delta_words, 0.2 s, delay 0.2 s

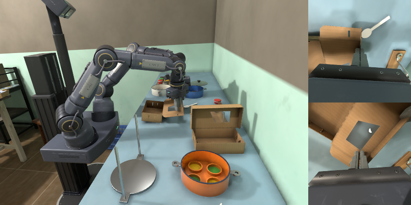R 99 377 837, 2 99 10, 81 -8 59, 3. L 141 376 973, 10 99 -1, 99 -10 -12, 0. Base. Camera 457, -2 38 93, 100 6 0

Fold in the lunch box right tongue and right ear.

R left 14 down 1 near 25 tipnear 5 ccw 50 tipleft 1 open 21 L right 0 cw 1 close 1 B500500500
